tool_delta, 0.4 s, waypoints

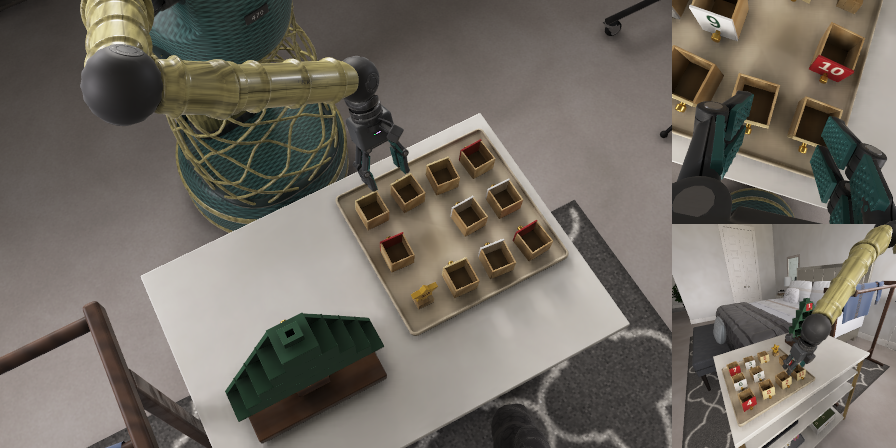R 18 1374 740, 22 90 -38, -86 -1 -51, 66. Base. Camera 1491, -6 91 41, 100 6 0

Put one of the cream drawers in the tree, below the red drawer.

R472462518500500499500 B500500500
